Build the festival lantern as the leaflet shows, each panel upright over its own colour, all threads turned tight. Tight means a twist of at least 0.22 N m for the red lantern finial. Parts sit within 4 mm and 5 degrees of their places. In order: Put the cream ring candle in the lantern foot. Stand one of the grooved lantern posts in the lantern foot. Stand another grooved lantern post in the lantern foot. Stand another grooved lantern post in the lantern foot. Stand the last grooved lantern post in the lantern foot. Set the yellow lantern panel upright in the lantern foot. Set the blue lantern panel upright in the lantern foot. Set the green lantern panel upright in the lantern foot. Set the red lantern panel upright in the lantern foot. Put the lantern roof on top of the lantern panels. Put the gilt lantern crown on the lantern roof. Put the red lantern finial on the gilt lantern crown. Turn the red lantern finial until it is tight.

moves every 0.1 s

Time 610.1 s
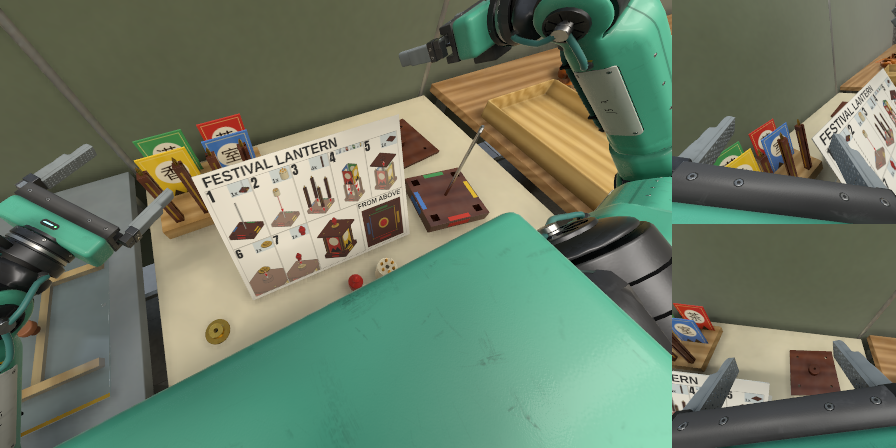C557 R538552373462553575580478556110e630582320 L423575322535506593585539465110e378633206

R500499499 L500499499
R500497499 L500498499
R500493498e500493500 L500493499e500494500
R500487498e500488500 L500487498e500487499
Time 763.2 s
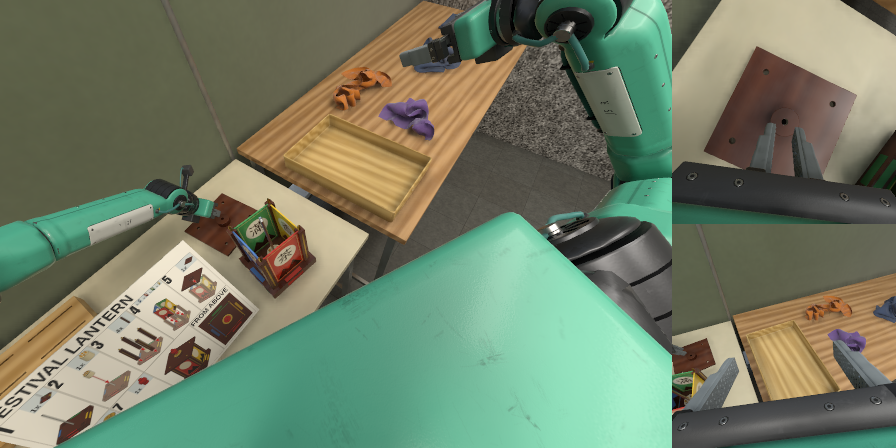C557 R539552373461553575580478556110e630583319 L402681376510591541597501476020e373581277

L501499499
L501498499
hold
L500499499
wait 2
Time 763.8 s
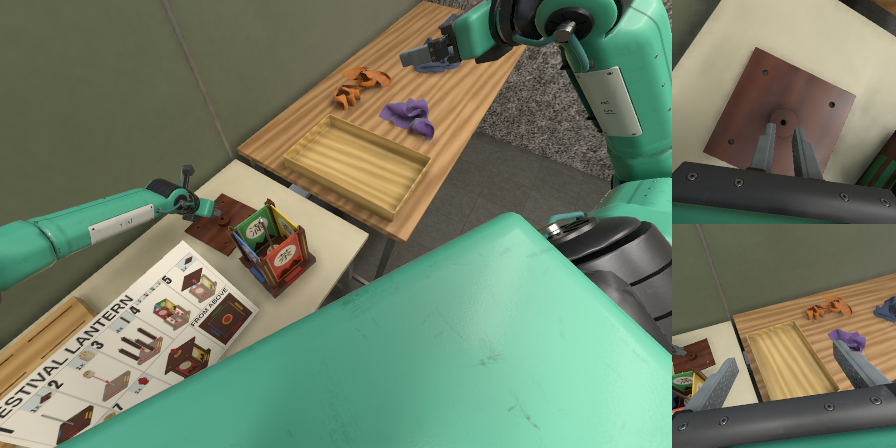C557 R539552373461553575580478556110e630583319 L402681376510591541597501476020e373581277

L501509502500500500540
L503519505500500500540
L504525507500500499540
L503524508500500499527
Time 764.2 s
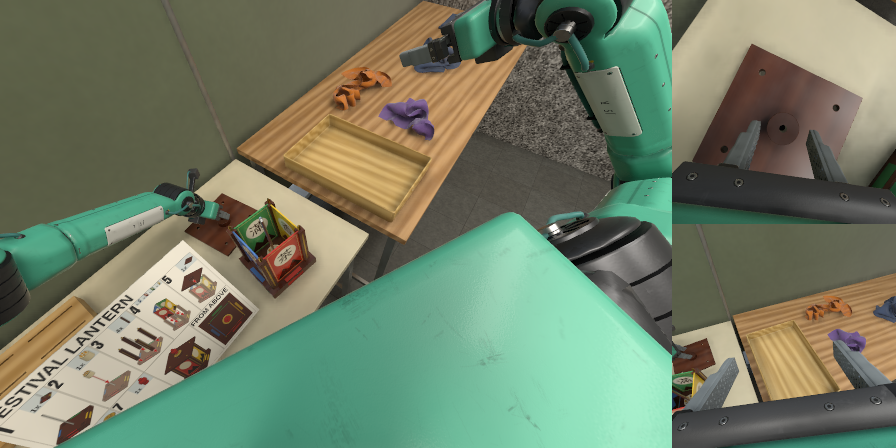C557 R539552373462553575580478556110e630583319 L403688378510591541597500476062e379587279

L502522507
L502518506
L501510503
hold
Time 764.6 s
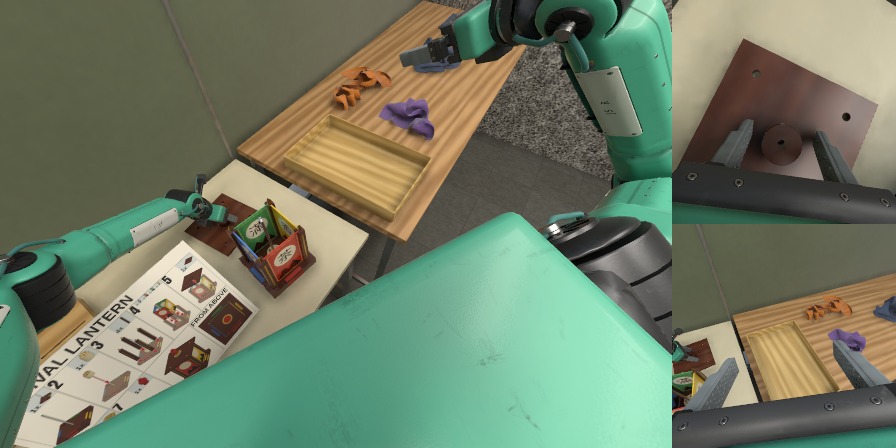C557 R539552373462553575580478556110e630583319 L404696381511591541597500476070e386594281

L499499499
hold
hold
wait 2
L501498498
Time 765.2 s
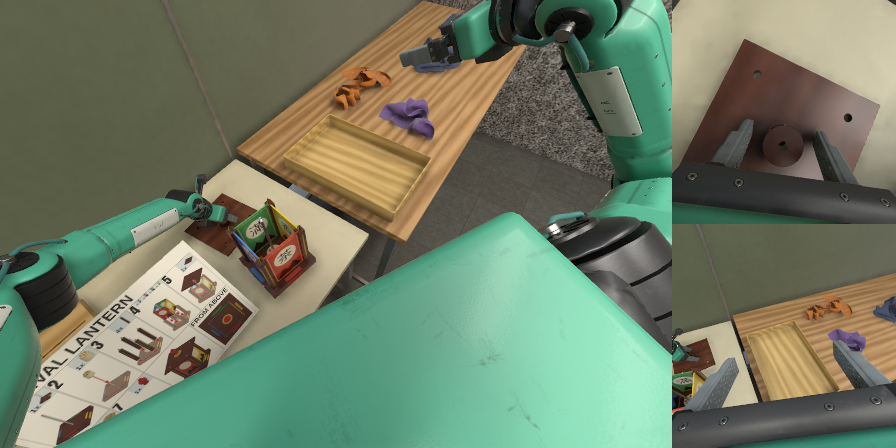C557 R539552373461553575580478556110e630583319 L404696381510591541597500476070e386595281

hold
hold
hold
L500499498500500500460
L500499498500500500460
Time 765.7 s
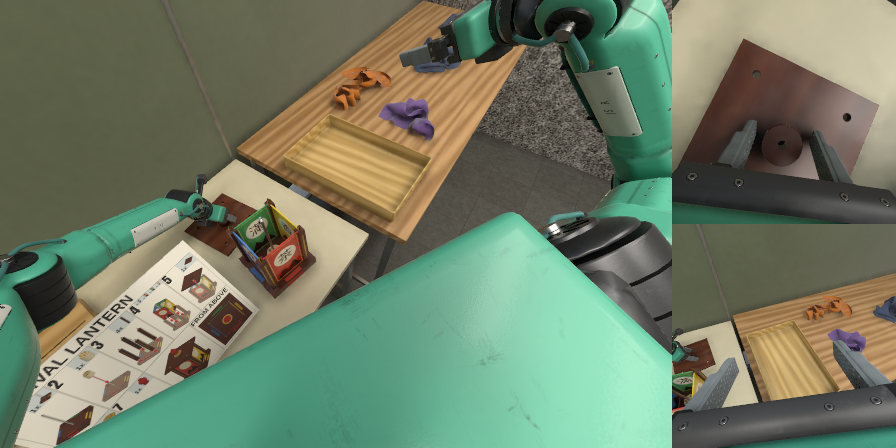C557 R539552373461553575580478556110e630583319 L404696381510591541597500476052e386594281

L500499498500500500460
L500499498500500500460
L500499499501500500490
L500499499501500500490
L500492498500499500490
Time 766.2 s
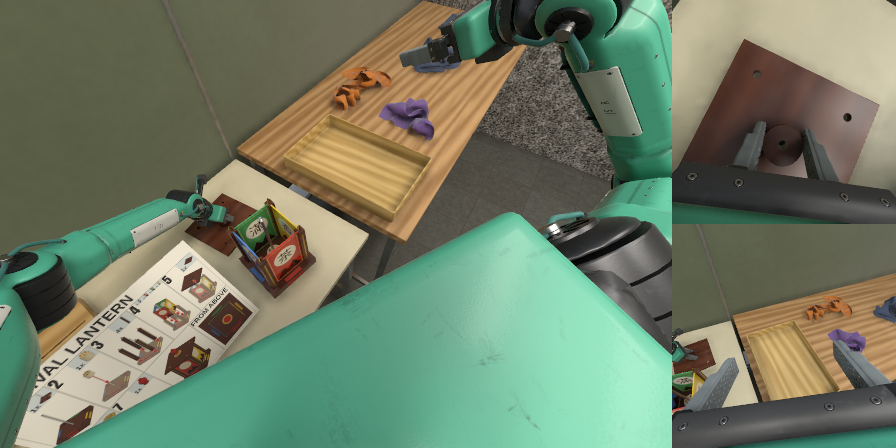C557 R539552373461553575580478556110e630583319 L404696381510591541597500476042e386594281

L500480498
L501466498500501500500
L503455497500502500500
L507450496500503500500e482465500
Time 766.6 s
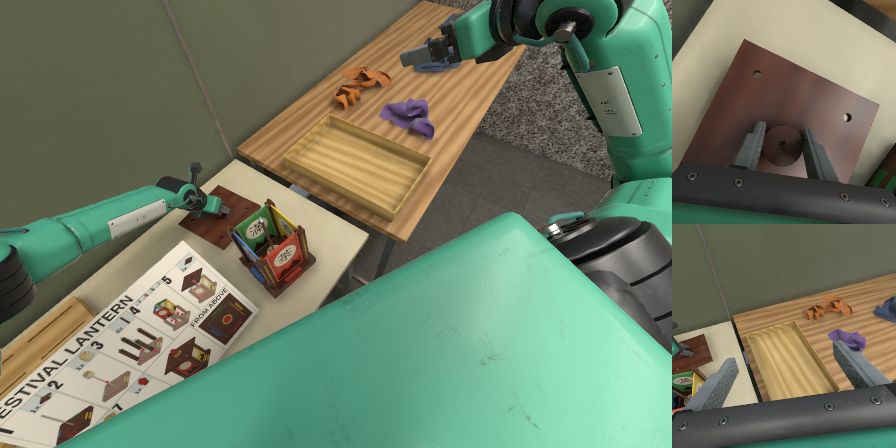C557 R539552373461553575580478556110e630583319 L405681381510591541597500475042e379585280

L510449494500505500500
L512450493500508500500
L514450492500510499500
L516450491500510499500
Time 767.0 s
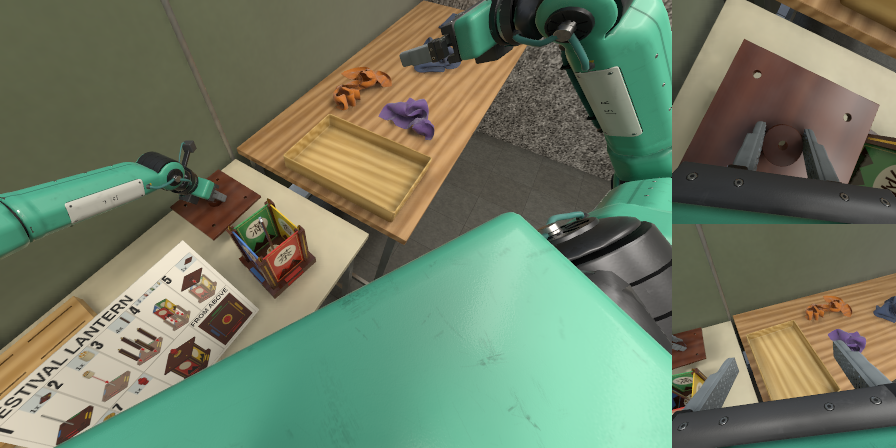C557 R539552373461553575580478556110e630583319 L411660378516591539593500463042e371570278

L517451490500510500500
L519452488499509500500
L520454487499507500500
L524457484499505500500e496472498
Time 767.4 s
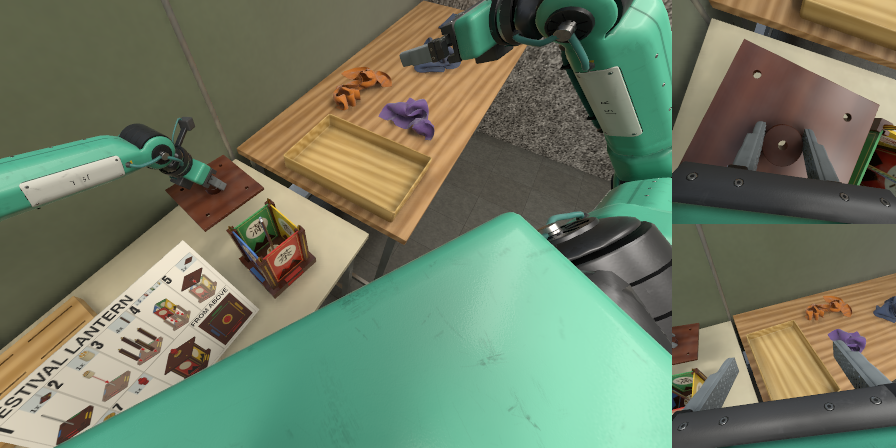C557 R539552373461553575580478556110e630583319 L418643374519591537589500454042e367559275

L528462480500503500500
L528469480501502499500
L525477483501502499500
L517486488
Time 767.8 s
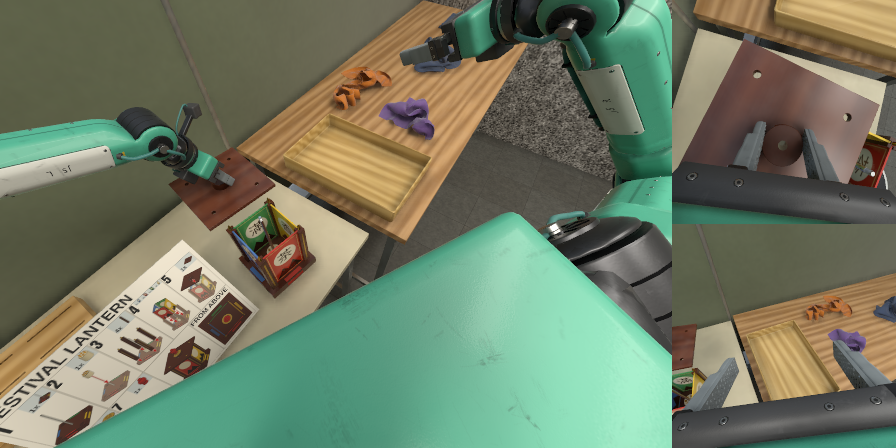C557 R539551373461553575580478556110e630582319 L430628366521591536587500450042e366549274

L508494494
hold
hold
hold
hold
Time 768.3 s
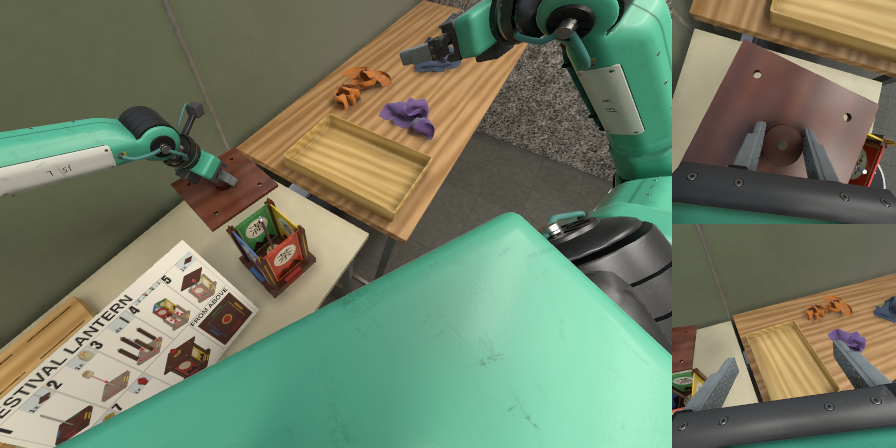C557 R539551373462553575580478556110e630582319 L432628365521591536587499450042e366548274

L508498491
L517499483
L523499477501500500500
L526499475
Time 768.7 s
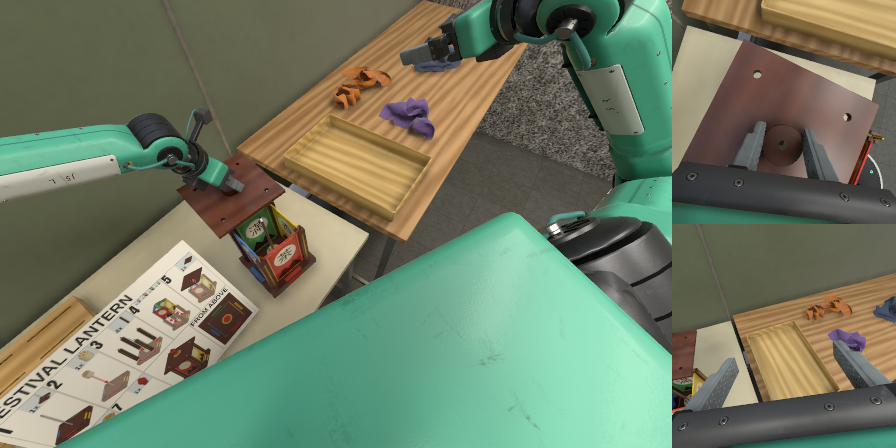C557 R539551373461553575580478556110e630582319 L438628359521591537587500450042e366547274

L528499474e505494505
L528500474500499500500
L527500474501499500500
L525501476
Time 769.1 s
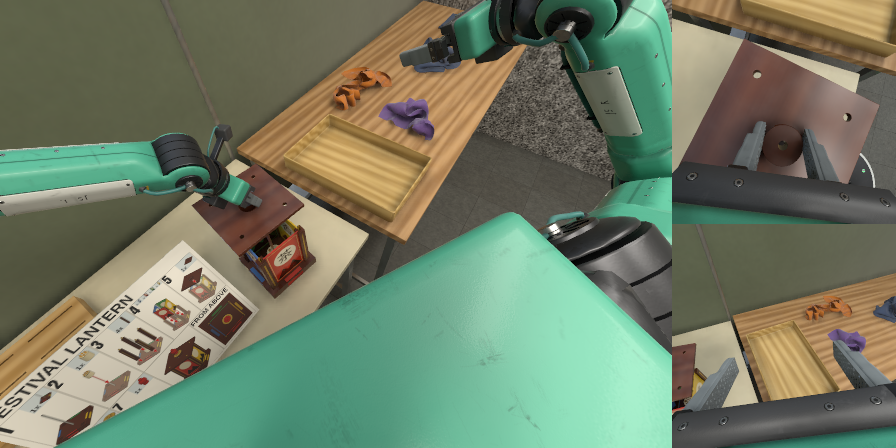C557 R539552373461553575580478556110e629583319 L450629349521590538587500451042e368545276

L517502483
L509504490
L503503495500500499500
hold
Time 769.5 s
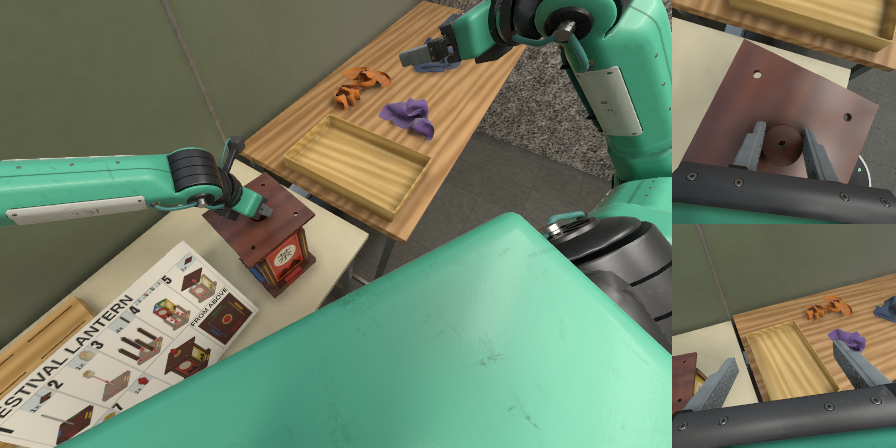C557 R539552373461553575580478556110e630583319 L455631344522590538587500451042e369547277

hold
L500498498
hold
L500499498
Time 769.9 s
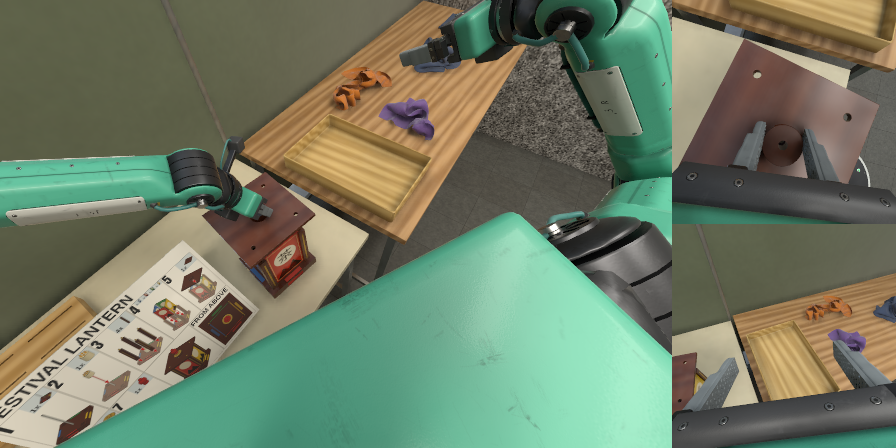C557 R539552373461553575580478556110e630583319 L455631344522590538587499451042e369547277

L500501499500500501500
L500503499
L500503498
L499505498
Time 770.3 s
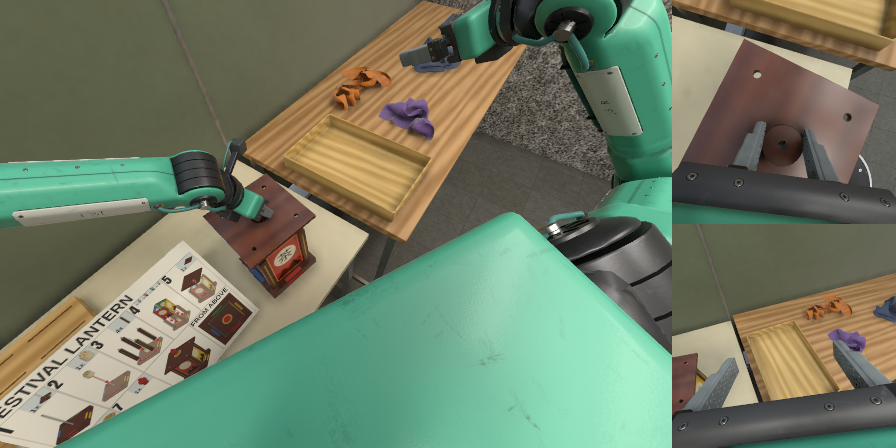C557 R539552373461553575580478556110e630583319 L456632344521590537587500451042e369548278

L499506498
L500504498
hold
hold
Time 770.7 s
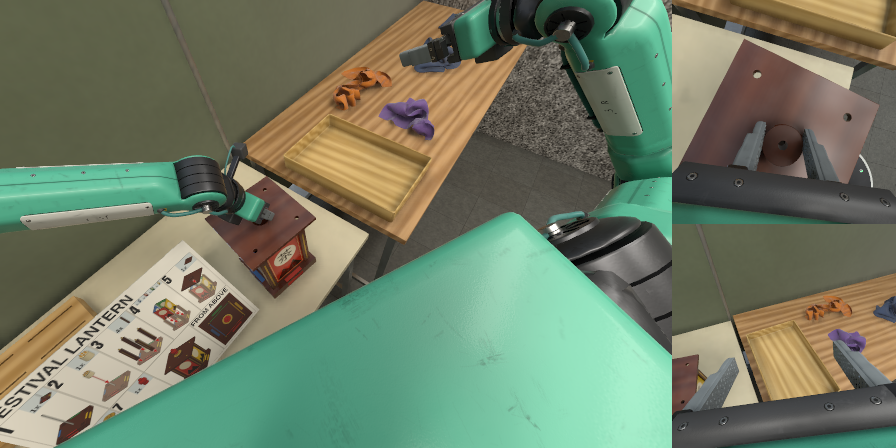C557 R539552373461553575580478556110e630583319 L456635344521590538587500451042e370550278

hold
L499504499e502501502
L499511499e503507503
L500514499e504510504
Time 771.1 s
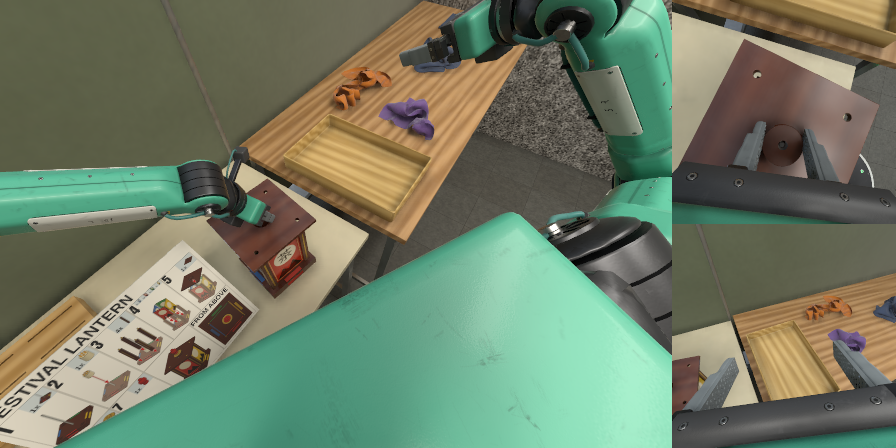C557 R539552373461553575580478556110e630582319 L456638344521590537587500451042e370551278

L500513499e504510504
L499512499e502509502
L500513499e502509502
L500512499
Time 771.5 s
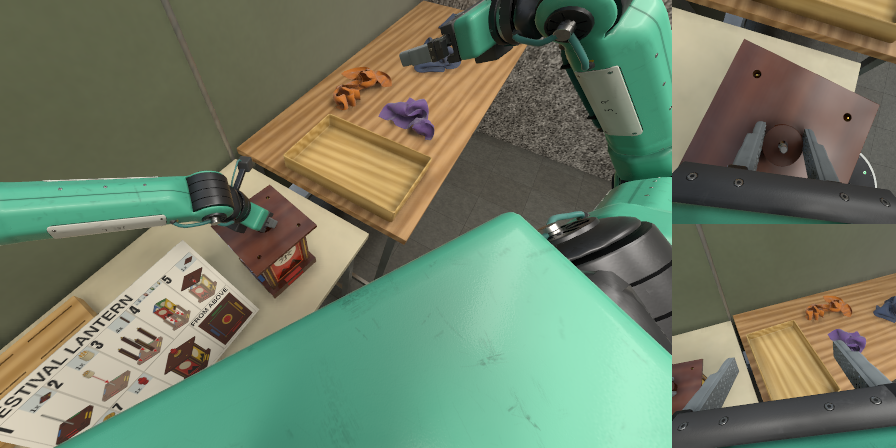C557 R539552373461553575580478556110e630583319 L456644344521590537587500451042e371555279

L500509499501499500500
L500505499
hold
hold
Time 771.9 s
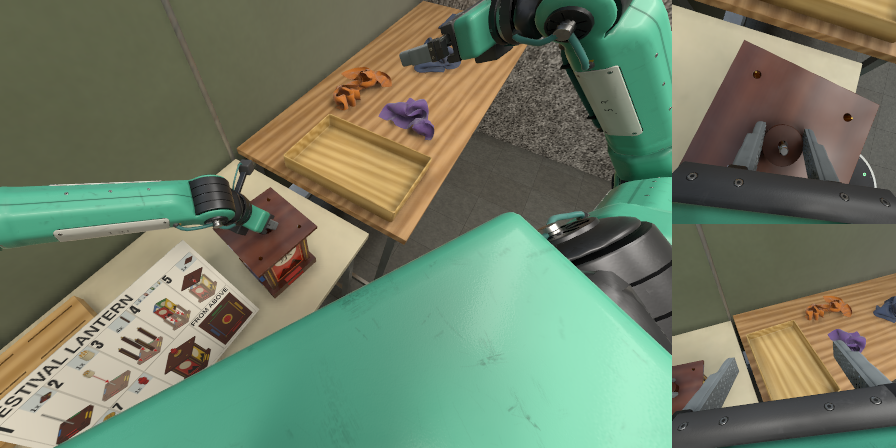C557 R539552373461553575580478556110e630583320 L456646344521590538587500451042e371557280

L499502499500500501518
hold
hold
L499499498501500500500
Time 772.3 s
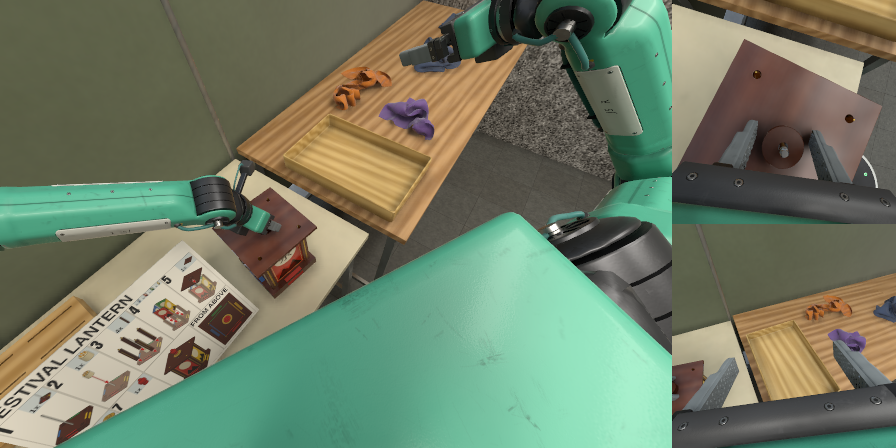C557 R539552373461553575580478556110e630583319 L456647344521590538587500451060e371557280

L499497497
L498485495
L496472493
L495462490e493472492
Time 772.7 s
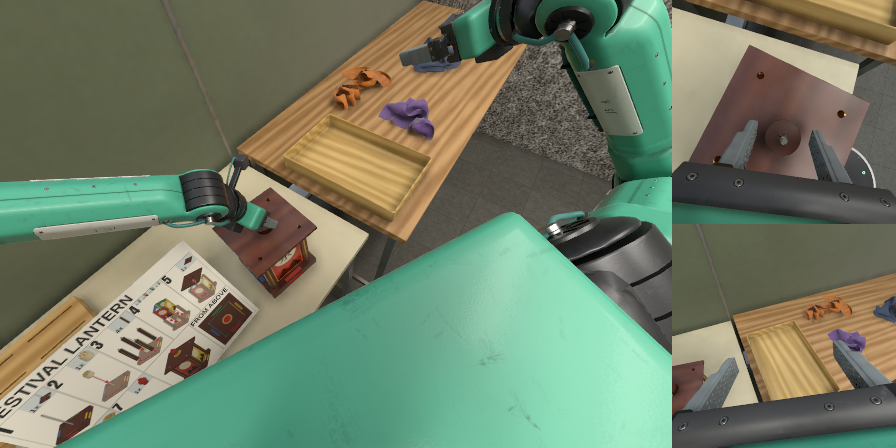C557 R539552373461553575580478556110e630583319 L455639342521590538587500451060e369554278

L496458489
L497460492
L499468496
L500481499
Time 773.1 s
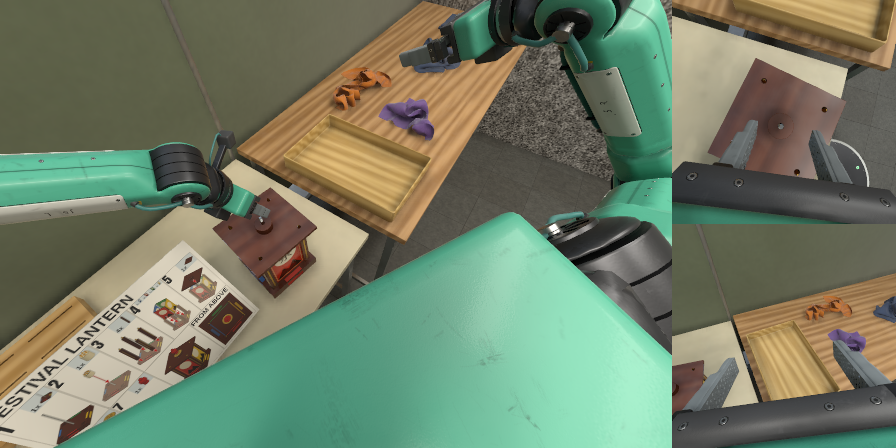C557 R539552373461553575580478556110e629583319 L454623341521590538587500451060e366543274

hold
hold
L499499499
B499500501
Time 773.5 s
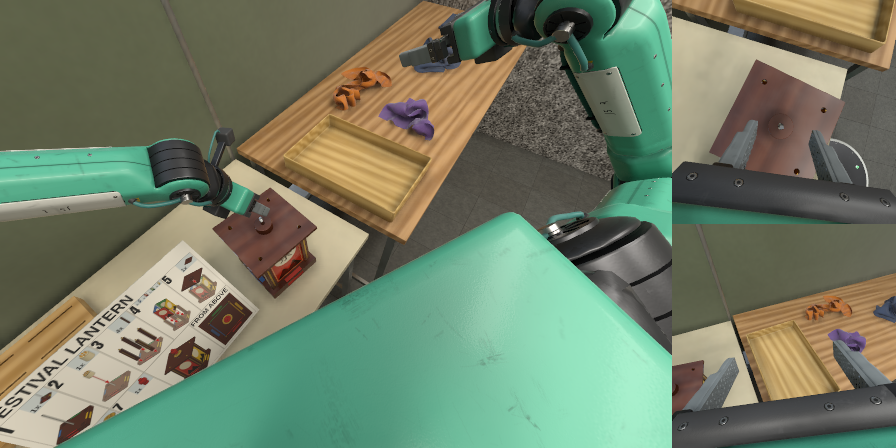C557 R539552373461553575580478556110e630583319 L454623341521590538587500451060e366542274

B491500504
B477501509
B462501515
B451501520
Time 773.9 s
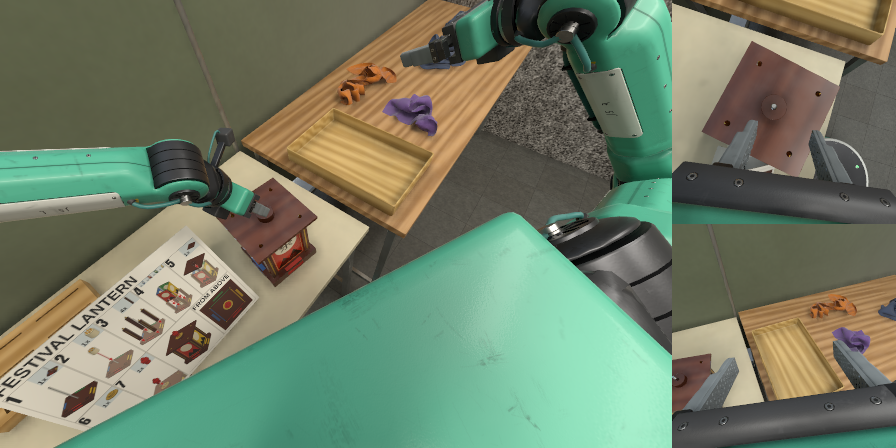C557 R539552372462554575580478556110e630583317 L454623339521590538587500451060e367541271

B447500522
B450501521
B458501517
B471500512
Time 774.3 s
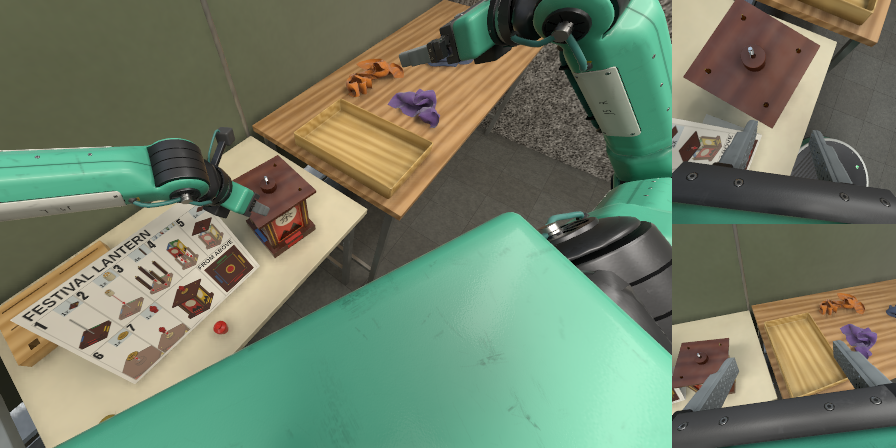C557 R538552374462553576580478556110e629583322 L453623342521590538587501451060e365542278

B487500506
hold
hold
hold
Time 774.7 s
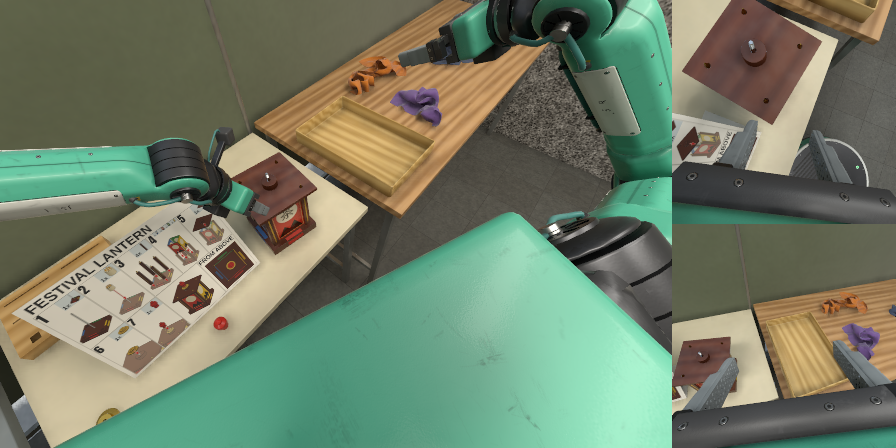C557 R538553373462554575580478556110e630583319 L453623341521590538587500451060e367542273

L501497495
hold
hold
hold
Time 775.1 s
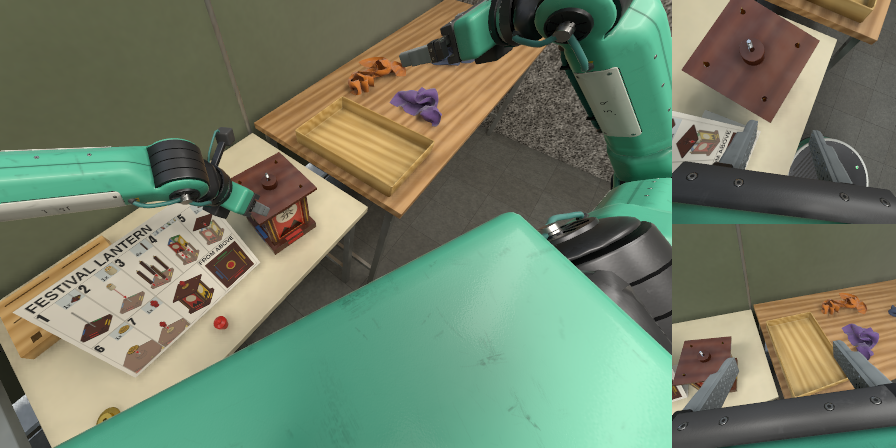C557 R539552373461553575580478556110e629583320 L454623341521590538587500451060e366542274

hold
hold
L495508489501498499483
L489518478503495499500
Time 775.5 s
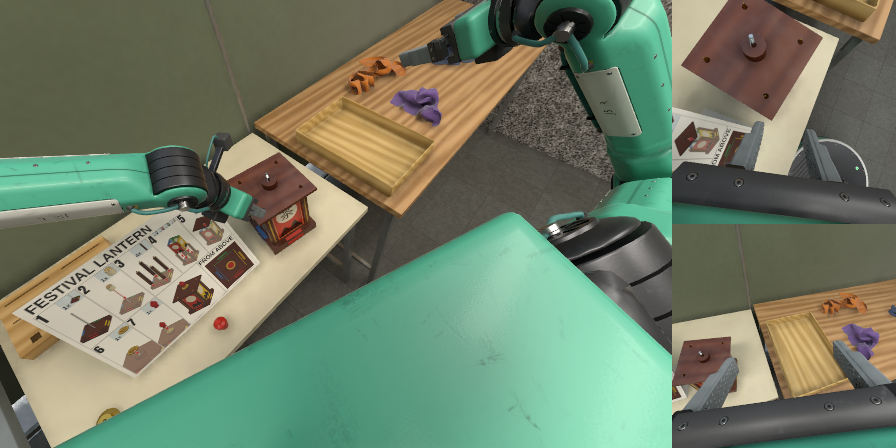C557 R539552373461553575580478556110e629583319 L452626338521590539588500453043e365543272

L483526470504493499500
L480530466504492498500
L479533465504491498500
L478533465505491498500e480534467
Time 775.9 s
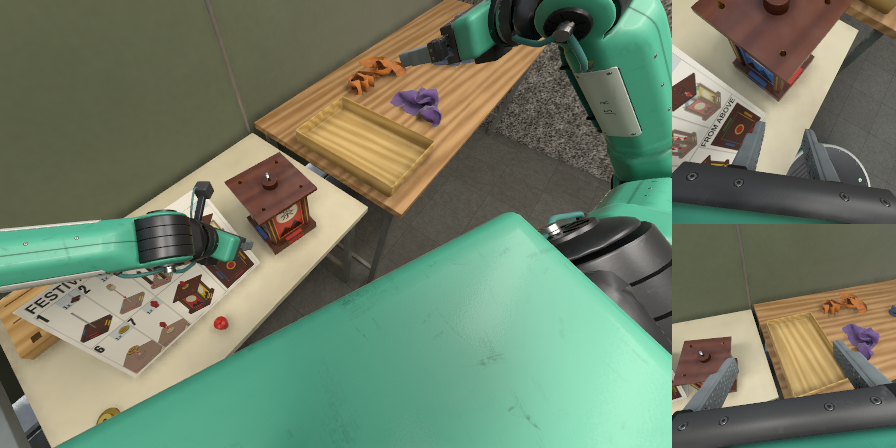C557 R539552373461553575580478556110e630583319 L444639324517587547594500465043e356556262

L476531466505491498500
L474530466505491499500
L470528466505490499500e484529453
L468525467504491499500
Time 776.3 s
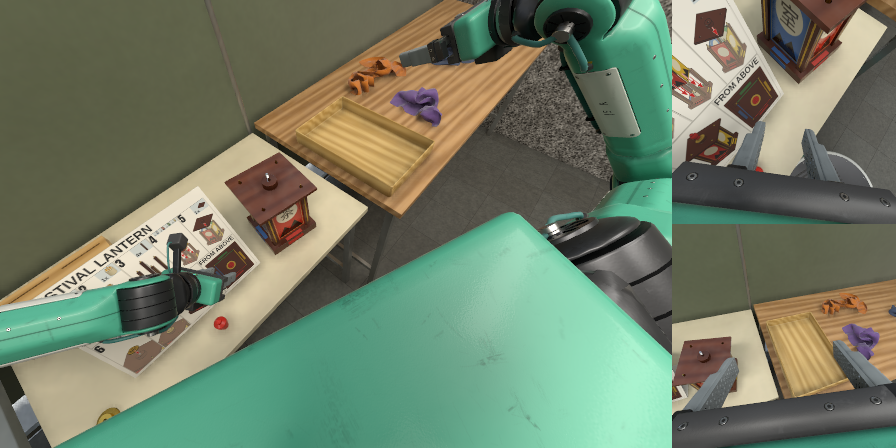C557 R539552373461553575580478556110e630583319 L431653309512583555598500478043e348570243

L471519471502493499500
L475515476500494500500
L478513478500495500500e496521453
L479513478499495500500e500534440
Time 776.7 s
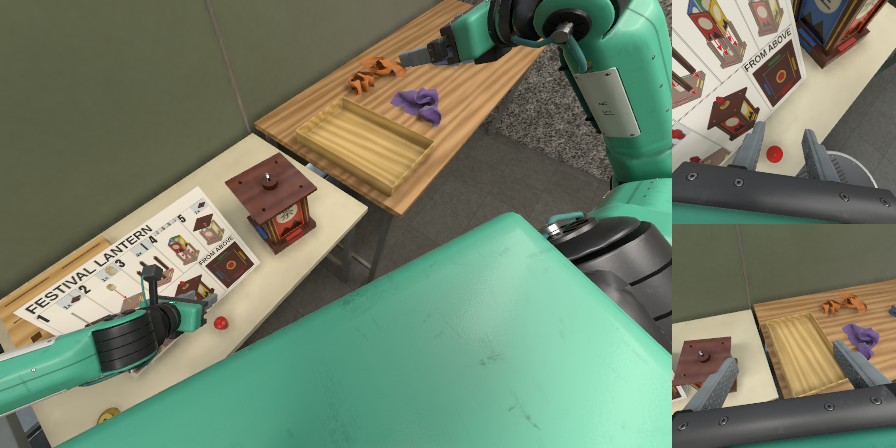C557 R539552373461553575580478556110e629583319 L420660299508582556599500487043e344578223

L476513475499495500500e505532436
L476512475499495501500e508526440
L478512476499494501500e511522446
L480511478499494500500e514519450
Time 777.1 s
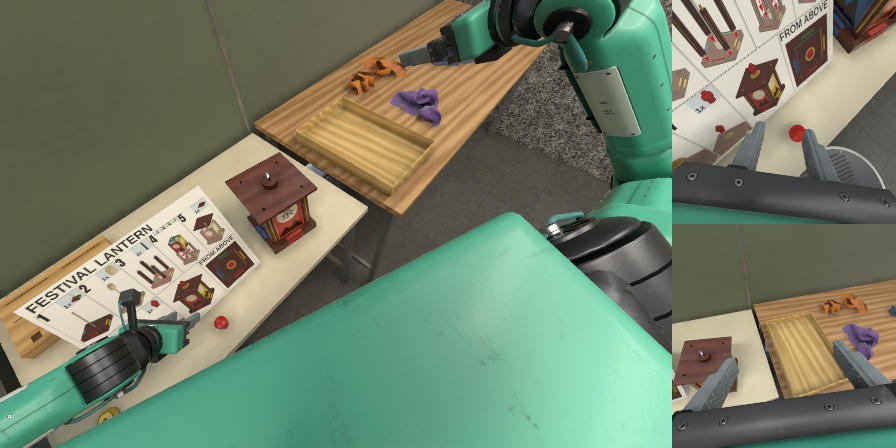C557 R539552373461553575580478556110e630583320 L410665289503583555600500495043e347590197

L480510479499495500500e515515453
L482510479500495500500e516512457
L484509481500495500500e518513461
L486507483500495500500e520514464
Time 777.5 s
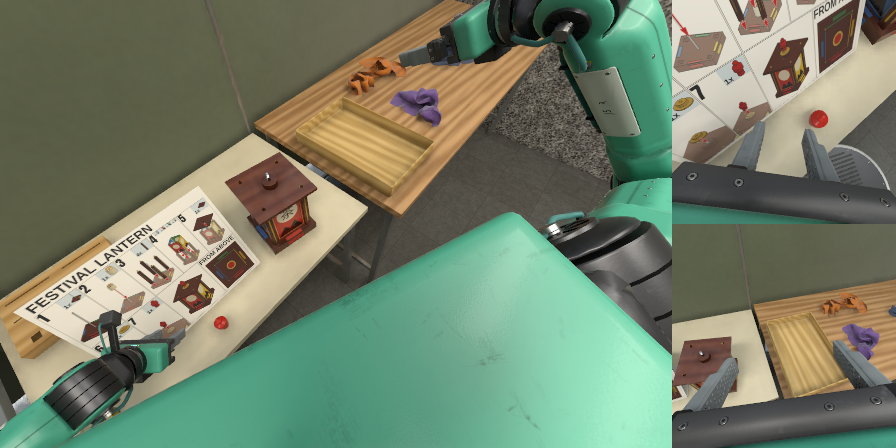C557 R539552373461553575580478556110e630583320 L402669281499584554600499503043e354595178

L487507484500495501500e520513467
L487507484501495501500e520511469
L487507484501495500500e523511468
L486506482501494500500e532516464
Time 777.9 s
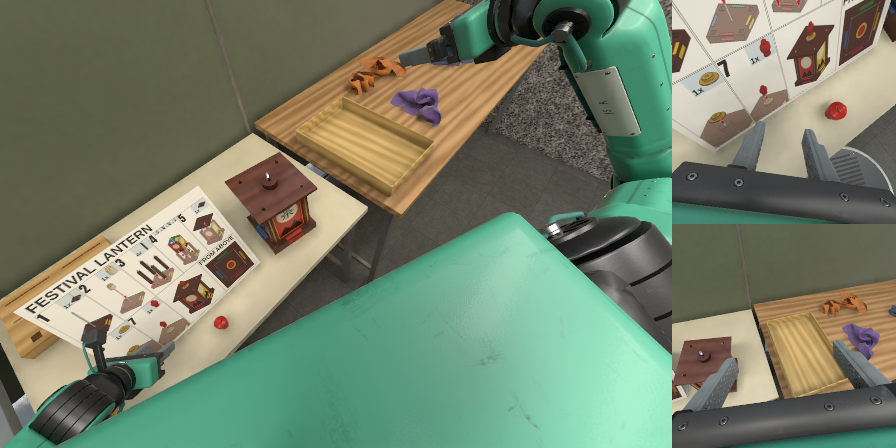C557 R539552373461553575580478556110e630583320 L396672274495584555599499510043e363600163

L486506481502493501500e539518462
L486507480502493501500e539516465
L485507479502493501500e540514467
L479509473504490501500e553513461
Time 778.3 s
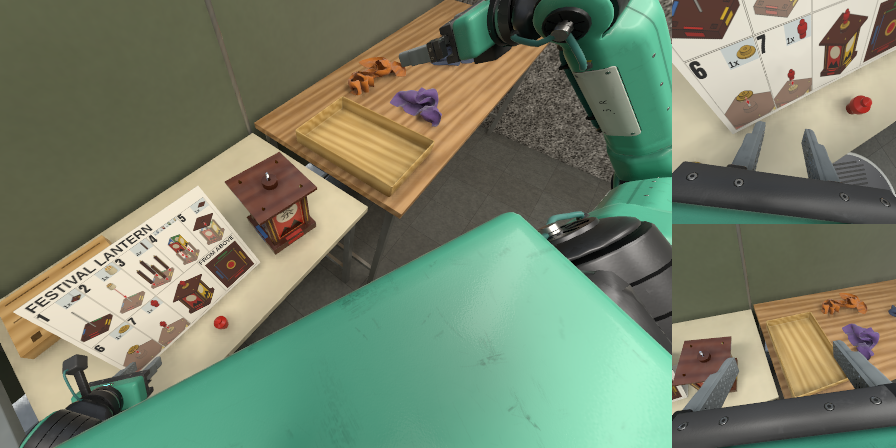C557 R539552373461553575580478556110e630583320 L389675265488582556598500521043e379606148

L473511464505488501500e564509457
L470511457505489502500e560501461
L469510456504492502500e549494469
L469511457502497501500e530486477
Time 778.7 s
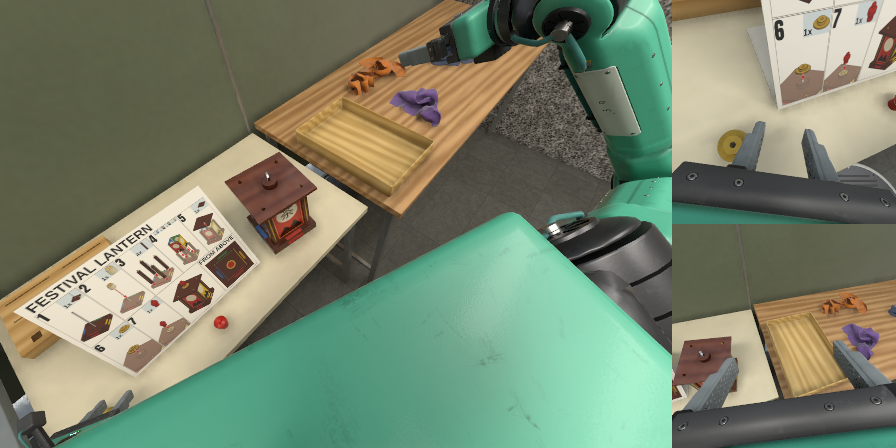C557 R538552374461553575580478556110e629583320 L375680247479578559594500535043e403606131

L469510460500501500500e511480483
L473508466499503500500e498479488
L479506474499503500500e491480493
L488503485499502500500e493488497
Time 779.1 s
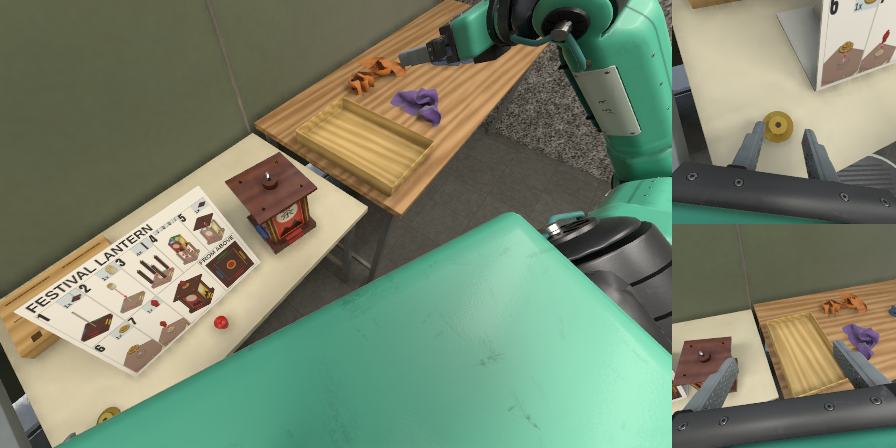C557 R538552374462553575580478556110e630583320 L365684233481579559595500531043e403596125

L496501494e498497499
Le501501500
hold
hold
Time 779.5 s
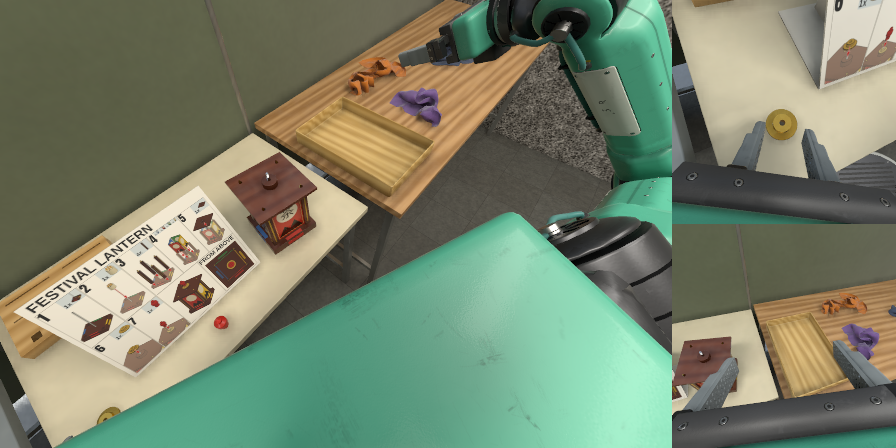C557 R538552374462553575580478556110e630583320 L364684233481579558595500531043e403595125

hold
L500500500
L501501500
hold
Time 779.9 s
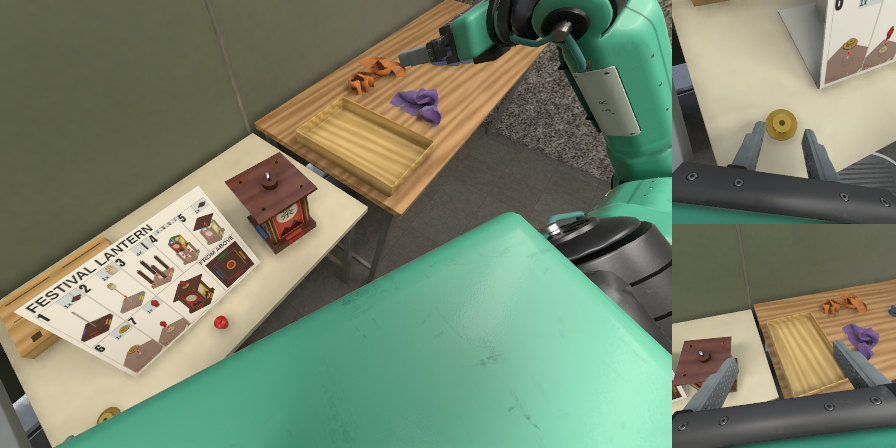C557 R538552374462553575580478556110e630583320 L364684233481579558595500531043e403596125

hold
hold
L498508503
L496517508
L495521511
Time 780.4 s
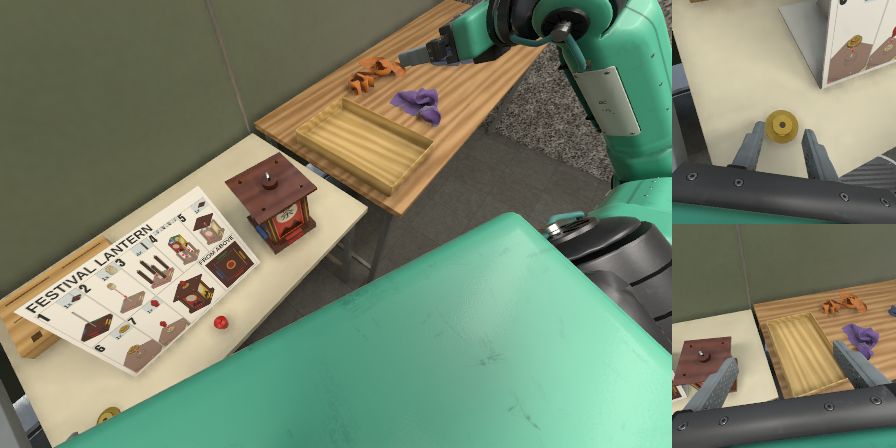C557 R538552374462553575580478556110e629583320 L363688235481579558595500531043e402599127

L495521511
L496519511
L497515509
L499509505
